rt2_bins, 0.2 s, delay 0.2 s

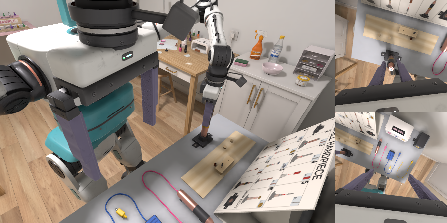R 388 -208 356, 0 0 -100, 0 -100 0, 128. L 409 210 119, 1 0 -100, 15 -99 0, 39. Base. Camera 556 -362 588, -39 69 -61, 85 52 4

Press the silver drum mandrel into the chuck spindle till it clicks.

0 128 128 128 128 128 128 0 128 128 148 128 128 130 176 128 128 128
